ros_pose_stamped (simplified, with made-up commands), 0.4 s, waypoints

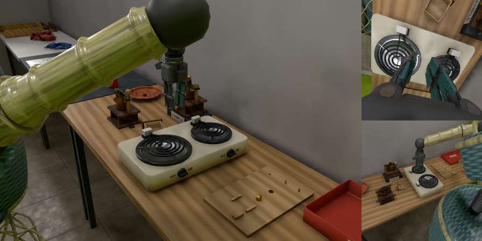R 690 -166 216, 1 1 -100, 99 -10 1, 32. Base. Camera 22 -1004 667, 57 69 -44, 77 -64 -1
pose: {position: {x: 0.6901, y: -0.1657, z: 0.2155}, orientation: {x: -0.741, y: -0.671, z: -0.008, w: 0.002}}
gripper: {position: 0.0321}
base: {forward: 0.0000, left: 0.0000, turn_left: 0.000}

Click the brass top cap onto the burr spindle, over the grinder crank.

pose: {position: {x: 0.6943, y: -0.3068, z: 0.1801}, orientation: {x: -0.742, y: -0.671, z: -0.006, w: 0.000}}
base: {forward: 0.0001, left: 0.0000, turn_left: 0.000}
